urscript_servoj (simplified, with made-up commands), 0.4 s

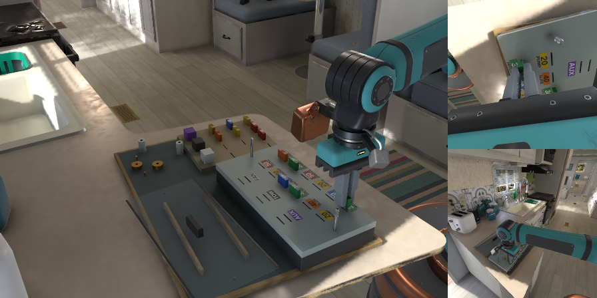R joints 11 5 91 0 84 98, 696 -122 84, 0 0 -100, 95 -32 0, 7. Camera 1342 208 608, -61 -60 -51, -69 73 -3
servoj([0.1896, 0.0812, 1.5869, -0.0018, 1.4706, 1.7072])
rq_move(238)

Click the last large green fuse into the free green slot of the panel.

servoj([0.1907, 0.0837, 1.6281, -0.0019, 1.4273, 1.7062])
rq_move(254)
